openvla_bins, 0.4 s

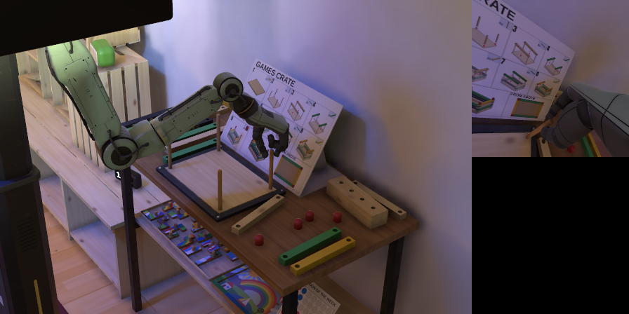R 103 -14 2222, 2 85 52, 99 -7 8, 5, tips 20 39 148, 23 73 151, 8 54 84, -13 50 75. Base. Camera 1289, 0 -85 -52

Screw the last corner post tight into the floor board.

128 128 128 128 128 128 0 124 136 128 133 120 127 128 128 128 128 128 128 128 128 128
